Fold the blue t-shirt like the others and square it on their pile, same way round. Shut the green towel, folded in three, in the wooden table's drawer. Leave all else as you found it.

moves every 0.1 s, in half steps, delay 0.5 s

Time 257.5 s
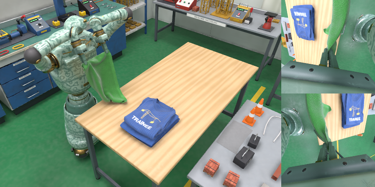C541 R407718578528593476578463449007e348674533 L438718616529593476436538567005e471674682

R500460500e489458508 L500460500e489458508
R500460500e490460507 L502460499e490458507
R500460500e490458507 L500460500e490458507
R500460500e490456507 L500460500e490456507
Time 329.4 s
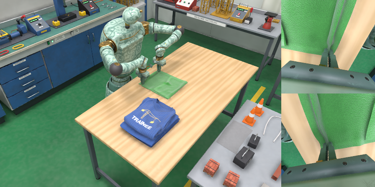C541 R501808640500600500577500436005e456736587 L538808684500600499423500564005e582738740

R522464481504500503500 L522464481502500504500
R525468479504500503500 L525466479502500504500
R527472479502500504500 L529472478502500504500
R528476476502500504500 L529478478504500503500
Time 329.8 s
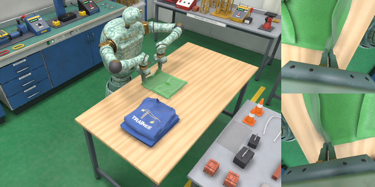C541 R504801639500600500577500436005e455730587 L540801683500600500423500564005e582732740

R530480475503500505500 L530480475505500504500
R531482474505500504500 L531482474505500504500
R533486473506500506500 L533486473504500507500
R533488473506500506500 L533488473504500507500
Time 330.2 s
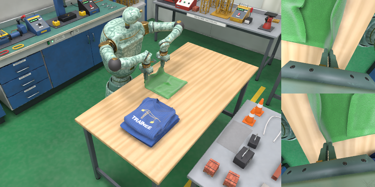C541 R509794634498600502577503436005e455727588 L545794678498600502423497564005e581728740

R533494473506500506500 L533494473506500506500
R533498473506500506500 L533498473506500506500
R532504471506500506500 L533504473506500506500
R531508474507500508500 L534508475507500508500
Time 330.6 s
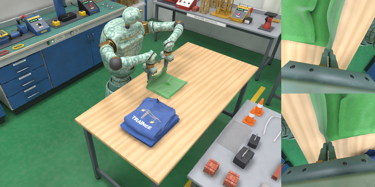C541 R517790628493600506577509436005e457726589 L553790672493600506424491564005e580727737

R531514474505500509500 L532514476507500508500
R531516474505500509500 L530516475506500506500
R528518476506500506500 L528518476506500506500
R524520478506500506500 L526520477506500506500
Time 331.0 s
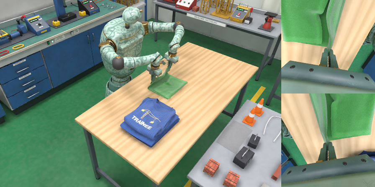C541 R523790622489599510576515437005e462727591 L560789666489599509424485563005e579728732

R524526480506500506500 L524526480504500507500
R523530483506500506500 L523530483504500507500
R519530485504500507500 L519530485506500506500
R513528486503500505500 L514528488505500504500
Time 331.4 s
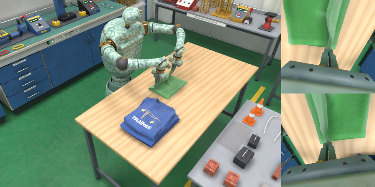C541 R530793617483597514575522438005e469730594 L566793661483598514425478562005e577731725

R509522491502500504500 L510522493504500503500
R505514497 L507514496501500502500
R502506499
R500500500
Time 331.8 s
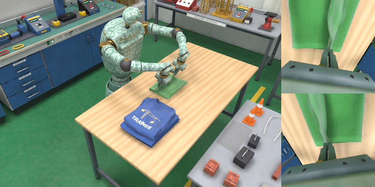C541 R535799613478596518574529439005e475736597 L571799657478596518426471561005e574737718

hold
R498498501503500501500
L500500500
L500500500501500502500
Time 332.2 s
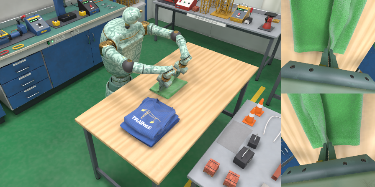C541 R536803611476595519573530439005e477738599 L573803655477595519427470561005e573740716

hold
hold
R500500500497500499500 L498500501499500498500
R502500499495500496500 L500500500497500495500
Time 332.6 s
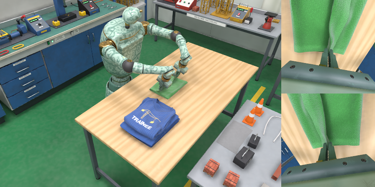C541 R536803611476595520573531439005e478739599 L573803655477595519427470561005e573740716

R502502499493500492500 L502500499493500492500
R502502499492500489500 L502502499492500489500
R504504498489500488500 L503504496488500486500
R503504496488500486500 L504504495487500484500
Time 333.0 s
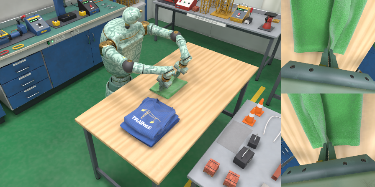C541 R536803611477595519573530439005e477739599 L573803655476595519427470561005e573740715

R503504496487500484500 L504504498487500484500
R505502497488500482500 L504504498487500484500
R505502497489500483500 L504504498488500486500
R503504496489500488500 L504502498489500488500
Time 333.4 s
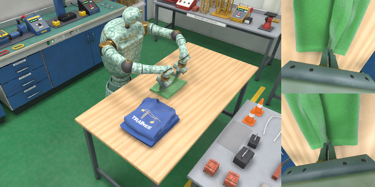C541 R537804611484598513575521438005e475738597 L574804655484598513425479563005e575739719

R501502497491500491500 L503502496492500489500
R502500499494500494512 L504500498496500493511
R504500495 L504500495498500496500
R508500493499500498524 L508500493499500498515
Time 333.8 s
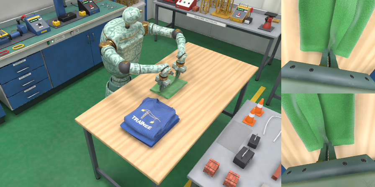C541 R538805610495600505577507436005e470738594 L574805654495600504423493564005e577739724

R513500491 L510500490
R514498488500500500512 L514498488500500500512
R516498487 L517498486
R517498486500500500505 L517498486500500500505
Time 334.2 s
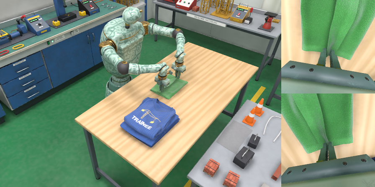C541 R539805609500600500577500436028e469738593 L576805653500600500423500564028e577740725

R516500487 L517498489
R510500490 L513500491
R506498494
hold
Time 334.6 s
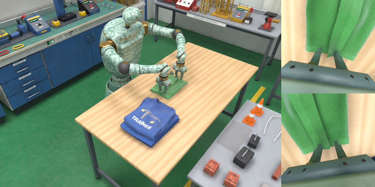C541 R542805607500600500577500436041e471739595 L578805651500600500423500564040e576740722

hold
hold
R498496501 L498494501
R496492505499500498495 L497490504500500500495
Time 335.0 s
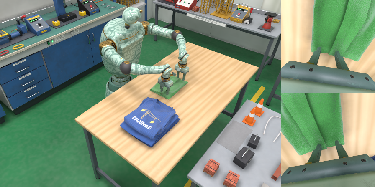C541 R545805604500600500577501436046e473740596 L581805648500600501423499564045e575741720

R492486507 L492488507
R488484511500500500489 L487486509499500498485
R485490515500500500500 L483488511
R482494517499500498489 L481492515497500499489
R478496519498500496500 L476496518497500499500
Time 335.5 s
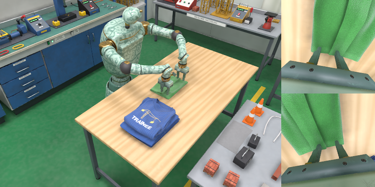C541 R545805605500600500577500436041e473739596 L581804649500600500423500564045e575740720

R477496521496500497490 L474498519498500496490
R477498524496500497500 L474498519498500496500
R477500524499500498492 L474498519496500497495
R479500520499500498500e487488493 L476498518
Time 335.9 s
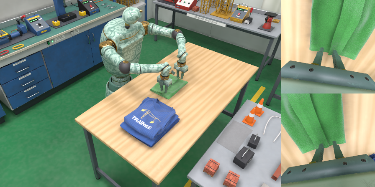C541 R542803607501600500577499436019e470738594 L578802651501600499423501564019e577739724

R481498519498500496500 L476498515498500496500
R484500518494500494500 L479502511497500495500
R484506516493500492500 L481504510493500492500e504492512
R485510515493500492500 L483510511493500492490
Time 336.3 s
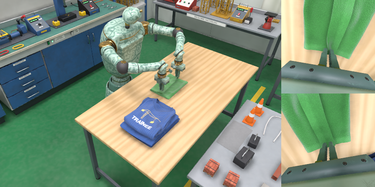C541 R537802612503600498577496436000e466737592 L572802655503600497423504564003e579738728

R487510514494500494500 L485512510493500492500
R491512512494500494500 L486512508494500494500
R492512511494500494500 L488510507495500496500
R493508508 L491508505496500497500
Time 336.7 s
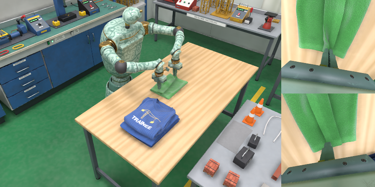C541 R533803616507600494577491436000e464735590 L568803658507600494423509564003e580736731

R496504505499500498500 L495506503498500496500
R498502501499500498500
hold
hold
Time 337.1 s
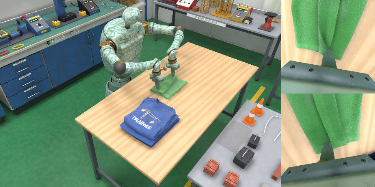C541 R531805618512599490576485437000e462736590 L566805659512599490424515563000e580737733

L498496501
L498494501
L498490501
L500486500
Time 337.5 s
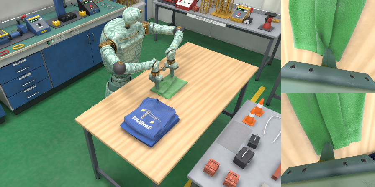C541 R531806619513598489576483437000e462736589 L565806660513598489424517563000e580738733

L500484500
L498484501
L494484506
L491486509
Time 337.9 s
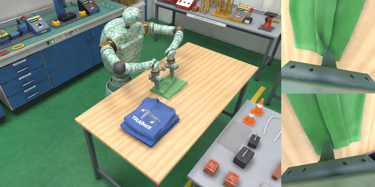C541 R531806619513599489576483437000e462736589 L565806660513598489424517563000e580737733

L488488511
L486492512
L485496510
L487500509
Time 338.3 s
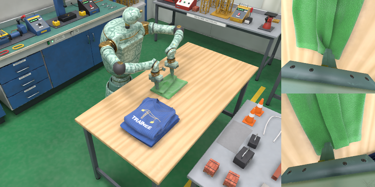C541 R531806619513599489576483437000e462736589 L564802660513598489424517563000e580735734

L490506507
L492508507
L494508506
L496506505
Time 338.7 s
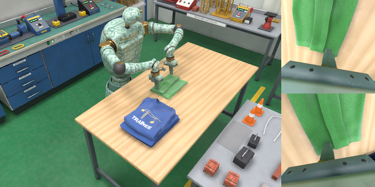C541 R531806619513599489576483437000e462736589 L562800662513598489424517563000e581733735

hold
L498500501
hold
hold
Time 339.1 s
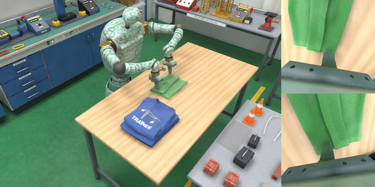C541 R531806619513599489576483437000e462736589 L560802663513598489424517563000e581734735

R498500501 L500502500
R499502503 L503506496
R499504503501500502500 L503512494501500502500
R500504504502500504500 L505516493502500504500
R498504505 L507518492
R497504504503500501500 L507516492501500502500
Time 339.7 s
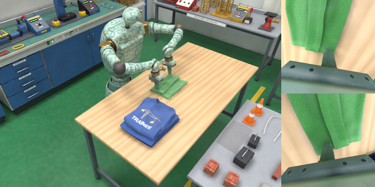C541 R531806619513598489576483437000e462736589 L560803664513598489424517563000e581734735

R497504504503500501500 L505512493501500502500
L504508495
hold
L500500500500500500500
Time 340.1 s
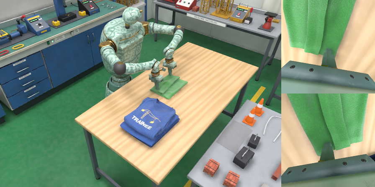C541 R531808620512599490576485437000e463737590 L561807662512599490424515563000e581737734

hold
hold
hold
R498502501 L500502500
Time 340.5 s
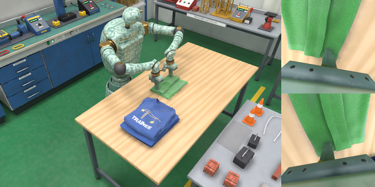C541 R531808620511599491576486437000e462737590 L562808661511599491424514563000e580739733

R500506500 L500504500
R500506500 L500506500
R500504500 L500506500
R498504501
hold
L500504500
hold
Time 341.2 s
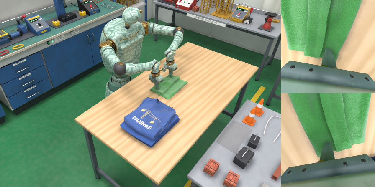C541 R531809620511599491576486437000e463738590 L562809661511599491424514563000e580739733

hold
R500502500
hold
hold
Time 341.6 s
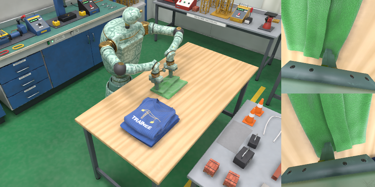C541 R531809620511599491576486437000e463738590 L562809661511599491424514563000e580740733

R500502500501500502510 L500502500500500500510
R504502498 L504502498
R506502494501500502510 L505502497503500501509
R508502493502500504500 L508502493505500504500
R508502493503500505509 L508502493506500506509
R508502493505500504500 L508502493503500505500
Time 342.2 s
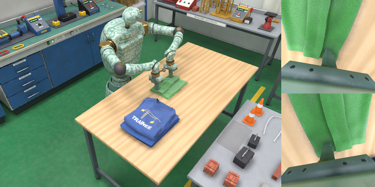C541 R531809620511599491576486437009e463738590 L562809661511599491424514563010e580740733

R508502493505500504509 L508502493503500505510
R510502493503500505500 L508504493503500505500
R510502493502500504510 L508504493504500503509
R510502493501500502500 L510502493504500503500
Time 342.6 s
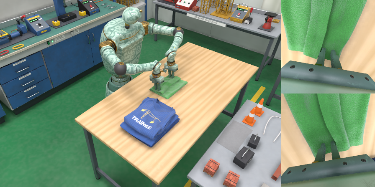C541 R532809619508599493576489437027e464738591 L564809659508599493424511564027e580740731

R507502492501500502509 L508502493502500504509
R508502493501500502500 L509504495
R510502493501500502509 L509502495501500502510
R510502493 L510502493
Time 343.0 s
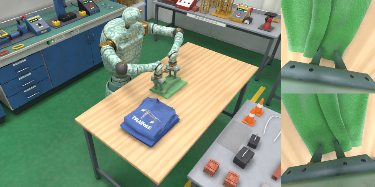C541 R534809617505600496577494436046e466739591 L566809658505600496423507564046e579740730

R510502493500500500509 L510504493500500500509
R508502493500500500500 L510502493500500500500
R508502493500500500509 L508502493501500502509
R509502491500500500500 L508504493
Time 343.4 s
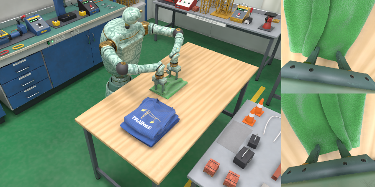C541 R536809616503600497577495436064e467739592 L567809657503600497423505564064e579740728

R509502491500500500510 L508502493500500500510
R510504493500500500500 L510502493
R508502493500500500509 L508504493500500500509
R508502493 L508504493
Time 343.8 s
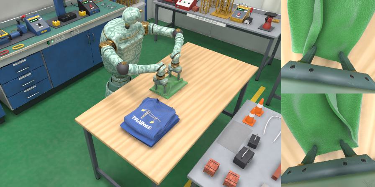C541 R537809614503600498577496436082e468739593 L569809655502600498423503564082e578741727

R508504493500500500509 L508502493500500500510
R510504493 L510504493
R508502493 L508504493
R506502494
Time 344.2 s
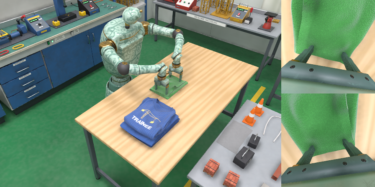C541 R539809613502600498577497436101e470740593 L571809653502600498423503564100e578741726

hold
hold
hold
R500490500500500500500 L502496499502500499500
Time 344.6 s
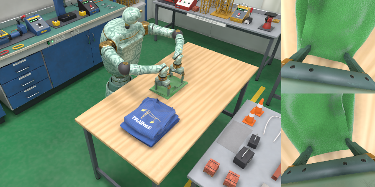C541 R541809611502600499577498436110e471740594 L573809652502600498423503564110e577742725

R500476500500500500495 L502486499503500501500
R500460500499500498500 L500470500
R500446500494500494492 L498454501
R496440500489500488494 L496446502495500496500
R489444501486500483496 L494446501493500492500
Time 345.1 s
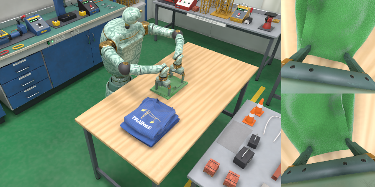C541 R541808611501600499577498436110e471740594 L573809652502600499423502564110e577741724

R484452500485500481500 L493448499492500489500
R482460501486500483497 L489450497492500489500
R483474502489500488500 L488462499493500492500
R488486502493500492500 L491476500495500496500
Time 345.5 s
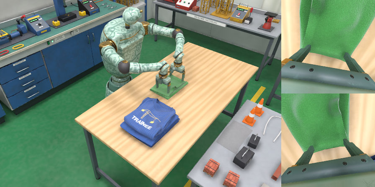C541 R541798611506600495577492436099e468734593 L573801652502600498423503564110e577737725

R493494499495500496500
hold
hold
L498498501
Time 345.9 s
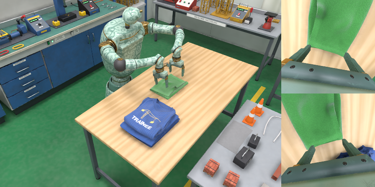C541 R538791611517597486575477437090e461729590 L571792651509599493424512564110e578730727

hold
B495498500
B486495500
L496498502 B476492500
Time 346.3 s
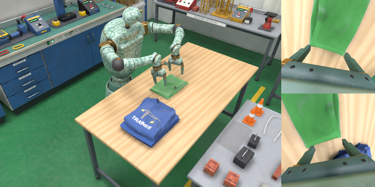C541 R537789611520596483574474438090e460729589 L570790651510599491424514563110e578730728

B467489500
B459485500
B452482500
B445481499
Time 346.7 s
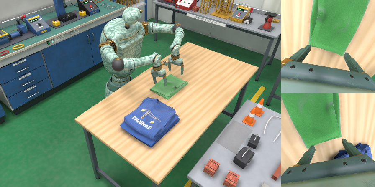C541 R535790612520597483574474438090e458729590 L569790652510599491424513564110e575729728

B440479499
B437478499
B435477500
B435477500
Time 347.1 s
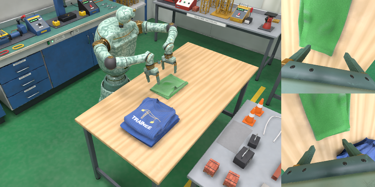C541 R518790617520597483574474438090e441729596 L551790658510599491424513564110e559730734

B436477500
B438478499
B442480499
B448482500
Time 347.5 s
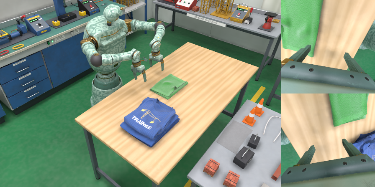C541 R491790627520597483574474438090e414729606 L525790667510599491424514564110e532729743

B456484500
B464487500
B472490500
B481494500
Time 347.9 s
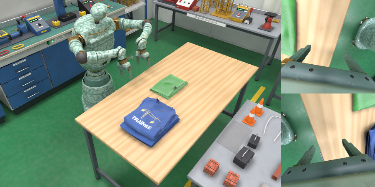C541 R461789637520596483574474438090e387729615 L495789677511599491424514564110e506730753

B491497500
hold
hold
hold
